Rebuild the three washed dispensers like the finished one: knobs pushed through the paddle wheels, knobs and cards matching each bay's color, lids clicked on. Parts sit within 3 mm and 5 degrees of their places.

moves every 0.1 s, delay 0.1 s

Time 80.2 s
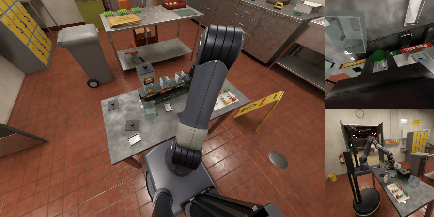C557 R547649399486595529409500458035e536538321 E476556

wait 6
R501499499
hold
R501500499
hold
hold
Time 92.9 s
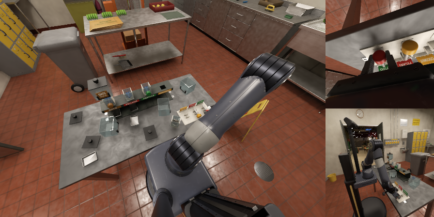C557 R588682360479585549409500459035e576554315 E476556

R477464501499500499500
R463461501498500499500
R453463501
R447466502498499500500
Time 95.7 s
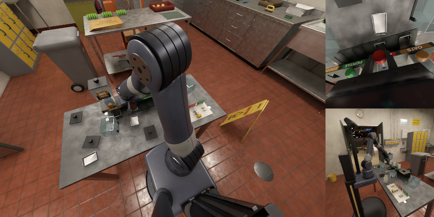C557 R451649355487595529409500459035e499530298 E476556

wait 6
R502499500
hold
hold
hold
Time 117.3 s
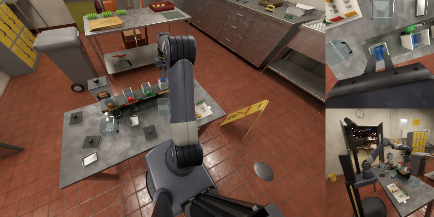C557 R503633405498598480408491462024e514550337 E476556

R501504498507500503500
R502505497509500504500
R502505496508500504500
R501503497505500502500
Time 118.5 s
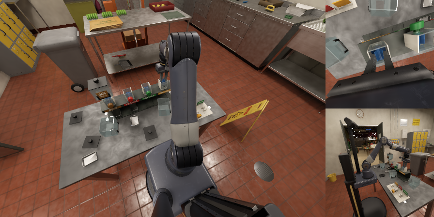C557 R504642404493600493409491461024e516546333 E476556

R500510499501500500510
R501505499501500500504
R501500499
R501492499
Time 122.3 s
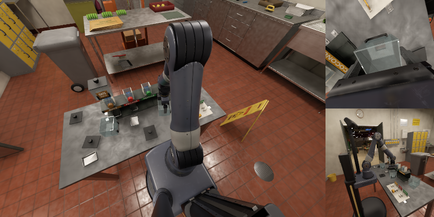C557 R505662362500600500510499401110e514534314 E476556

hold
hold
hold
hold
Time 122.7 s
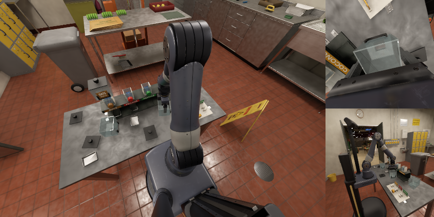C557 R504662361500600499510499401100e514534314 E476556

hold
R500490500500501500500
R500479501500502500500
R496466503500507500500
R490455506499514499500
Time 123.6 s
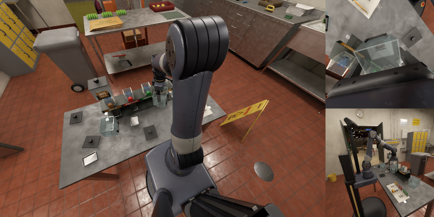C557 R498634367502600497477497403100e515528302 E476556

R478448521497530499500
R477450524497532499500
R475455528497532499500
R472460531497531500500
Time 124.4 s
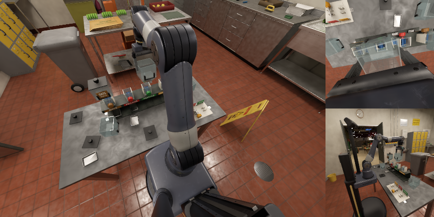C557 R476602391498599489412493453100e507536317 E476556

R494517506500505500500
R499514501500502501500
hold
R501501499
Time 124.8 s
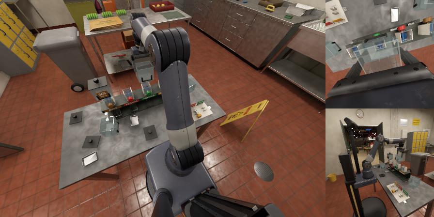C557 R474609394496599489409492460100e505540322 E476556

hold
hold
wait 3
R501503498
R501507498500499500500
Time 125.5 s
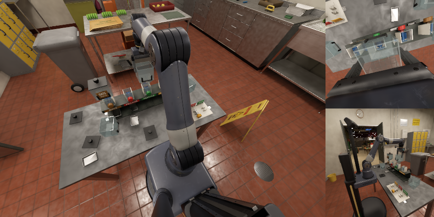C557 R474609394496599489409492460100e505540322 E476556

R501507499
R501505500
R502502501
R503501503501500500500
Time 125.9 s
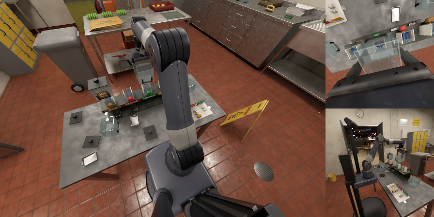C557 R474612394497599489409492459100e504540322 E476556

R501502500503500499500
R500504495506500498500
R498505491508501498500
R498505490508501498500
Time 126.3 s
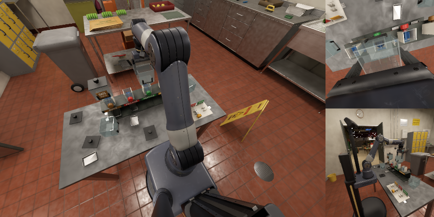C557 R474614393498600493409495459100e505539320 E476556

R499503493505501499500
hold
hold
hold
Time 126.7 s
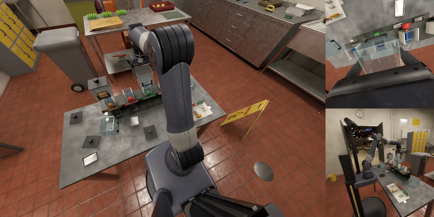C557 R473615391500600501409500460100e505536315 E476556

R501500499499500500510
hold
R501499499500500500500
hold
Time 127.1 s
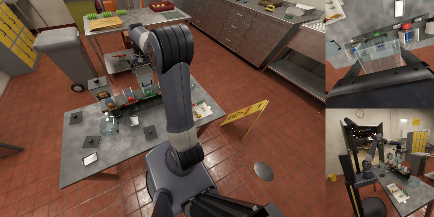C557 R473616391500600500409500460110e505536316 E476556

R501495499
R500487500
R500477499
R500469498500499500500
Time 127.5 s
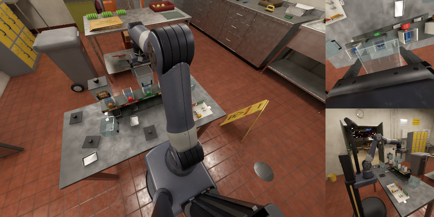C557 R473613391500600500409500460110e505536315 E476556

R493467491500494500500
R482469478500488500500
R471477465500484500500
R466489457500481500500
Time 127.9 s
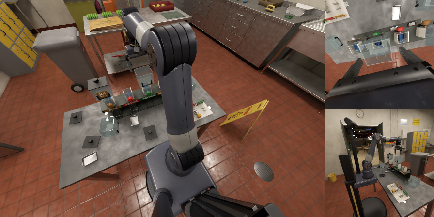C557 R469600387500600500413500451110e505534311 E476556

R464502453500478500500
R465511453500478500500
R466518454499477500500
R467523455499476500500
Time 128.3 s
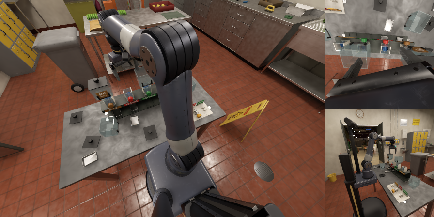C557 R453600368501600501431501427110e503530301 E476556

R468527457499476501500
R469529459500476501500
R470532461500476500500
R470534463500477500500
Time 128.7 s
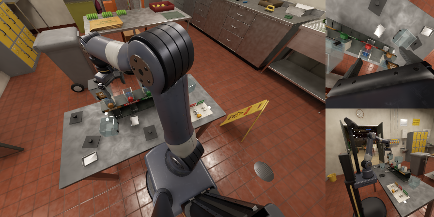C557 R439611350501600500462500408110e499530295 E476556

R470538464499478501500
R471539466499479501500
R472540469500481500500
R474540472500483500500
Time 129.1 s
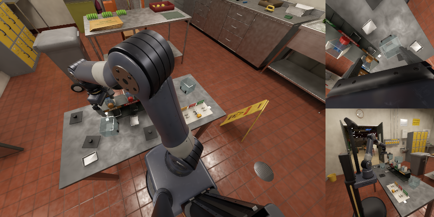C557 R425627335501600500495500400110e490533294 E476556

R479539478500486501500
R486535486499489501500
R493527493499493501500
R498519498
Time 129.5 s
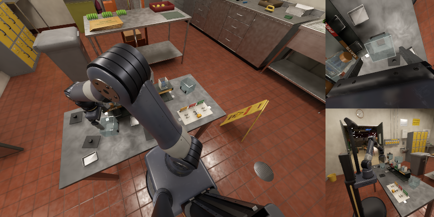C557 R416644325501600500517500401110e478538295 E476556

R501512500
hold
hold
hold
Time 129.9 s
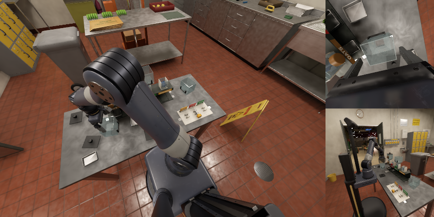C557 R415650325500600499519499402110e476540296 E476556

hold
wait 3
R501506500
R501514500501500500500
R501521500
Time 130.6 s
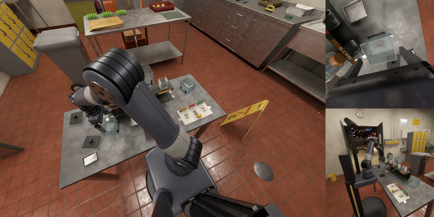C557 R415651325500600499519499402110e475541296 E476556

R501523500500500500500
R501520500
R501514500
R501506500
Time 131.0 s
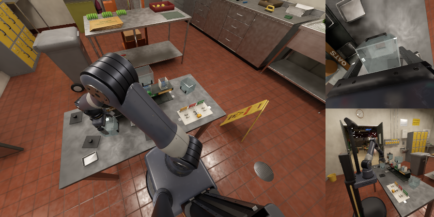C557 R415660325501600500519500402110e471544298 E476556

hold
hold
R501499500500500500486
hold
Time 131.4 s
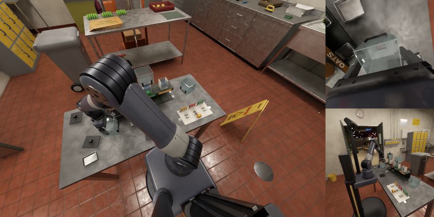C557 R415662325501600500519500402107e470545298 E476556

hold
hold
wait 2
R502490500
R504478501
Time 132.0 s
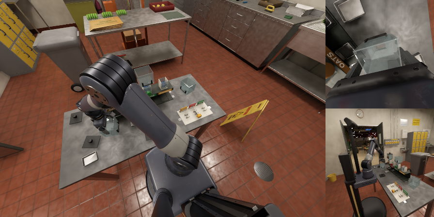C557 R415662325501600500519500402100e471544298 E476556

R512465506
R522456511500502500500
R531452516500508500500
R534454520499514499500
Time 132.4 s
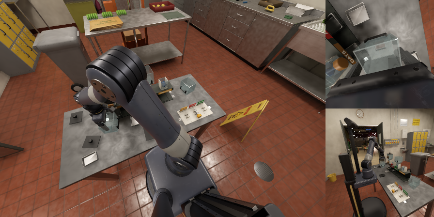C557 R420649328500600500518500402100e479538296 E476556

R536455523499520498500
R536455525499525498500
R534455528498528498500
R532454532498531498500
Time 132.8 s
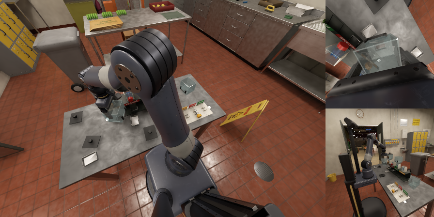C557 R434629337502600498490498401100e494531294 E476556

R528455537498533498500
R523457541498533499500
R514462546497533499500
R506467552497533500500
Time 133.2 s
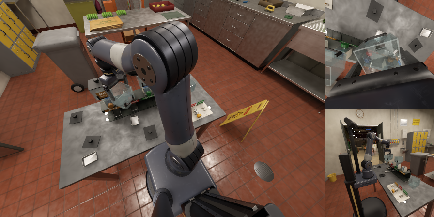C557 R446610352502600494445496416100e501529296 E476556

R496480554498530500500
R490491551499526500500
R488506538499519500500
R491516524499513500500
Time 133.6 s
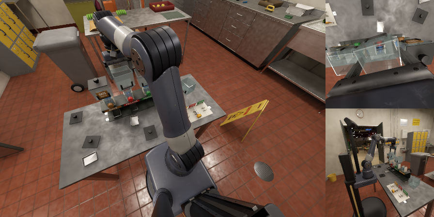C557 R445601374499599490414493449100e495537311 E476556

R495519511500507500500
R499515503
R501508498
hold
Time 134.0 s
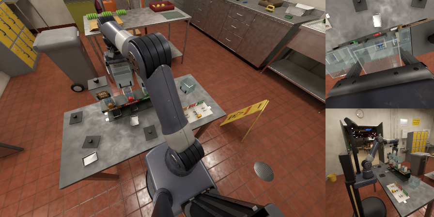C557 R443608381497599489408493460100e492541318 E476556

R501499499
hold
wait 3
R501503500499500501500
R500507501
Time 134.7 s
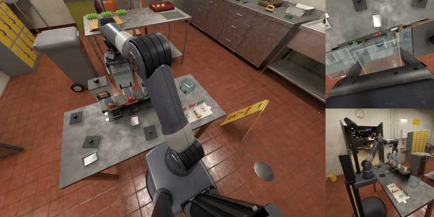C557 R443609381497599489409493460100e492541318 E476556

R500507501499500500500
R501505501
R502502502
R503500503501500500500
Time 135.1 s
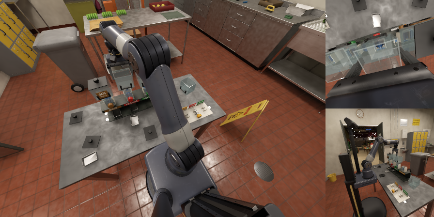C557 R443612381497599488409492460100e491543319 E476556

R502501500503500499500
R500504495506500499500
R499506490508500498500
R499505489508500498500
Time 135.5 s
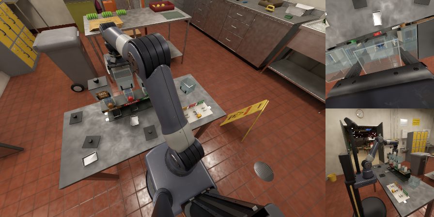C557 R443613381498600492409495460100e492541317 E476556

R500503493505500499500
R501500497502500500500
hold
hold
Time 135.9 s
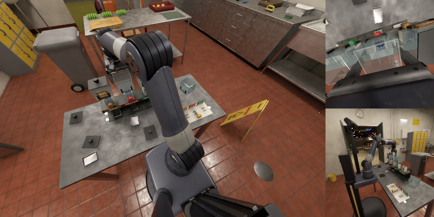C557 R442615378500600500408500460100e492539313 E476556

R501499499500500500510
hold
hold
hold
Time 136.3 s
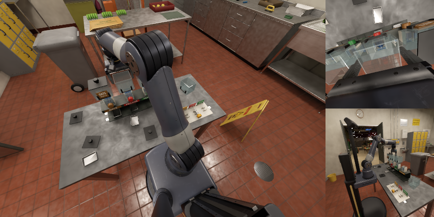C557 R442615378500600500408500460110e492538313 E476556

R501494500
R501485500
R501476500
R500470499501500501500
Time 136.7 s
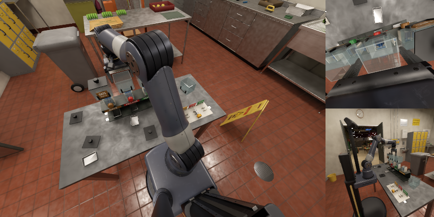C557 R442611378500600500408500460110e492538312 E476556

R503471490501499501466
R509478474500498500500
R513486461499497500500
R515494456498496500500
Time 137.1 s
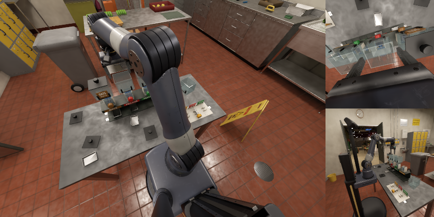C557 R444600369499600501410500457087e498533304 E476556

R508501454498494504500
R494507450499491512500
R482512446499491519500
R476517443498491522500
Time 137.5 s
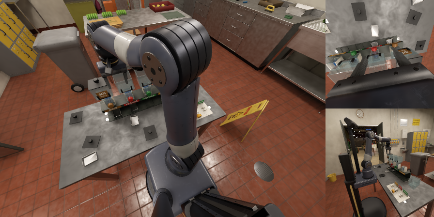C557 R443602351488599499415489449076e505527293 E476556

R472522446498493524500
R468526452499497526500
R467532462502503526500
R470537477505509523500
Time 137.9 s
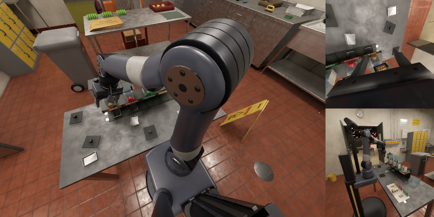C557 R428615328450587498429458443076e515524281 E476556

R480543494507515517500
R493548508509519510500
R505550517512520503500
R516550522513519497500
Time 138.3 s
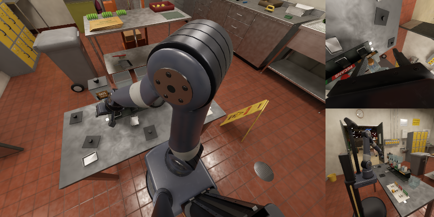C557 R424632328439577520425452454076e509525283 E476556

R523549522513517492500
R531551521514516488500
R537552518513515484500
R540551514512513481500
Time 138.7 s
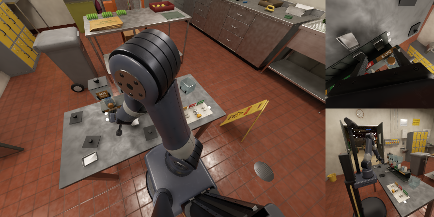C557 R437656337462577551408476468076e488533292 E476556

R536545510510509482500
R530537507508507485500
R520527504505505490500
R509520501
